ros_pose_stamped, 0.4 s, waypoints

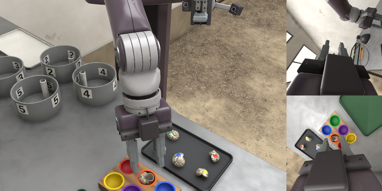R 692 -113 80, 25 4 -97, 13 -99 -1, 40. L 462 40 285, 89 -34 30, 31 -3 -95, 33. Camera 1082 -180 571, -76 12 -63, 15 99 0
right_pose: {position: {x: 0.6916, y: -0.1127, z: 0.0795}, orientation: {x: -0.990, y: -0.062, z: -0.125, w: 0.012}}
right_gripper: {position: 0.0403}
left_pose: {position: {x: 0.4619, y: 0.0397, z: 0.2854}, orientation: {x: -0.315, y: 0.502, z: -0.644, w: 0.483}}
left_gripper: {position: 0.0328}

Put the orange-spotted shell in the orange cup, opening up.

right_pose: {position: {x: 0.6784, y: -0.1145, z: 0.1365}, orientation: {x: -0.990, y: -0.062, z: -0.123, w: 0.012}}
left_pose: {position: {x: 0.4615, y: 0.0398, z: 0.2855}, orientation: {x: -0.316, y: 0.502, z: -0.644, w: 0.483}}
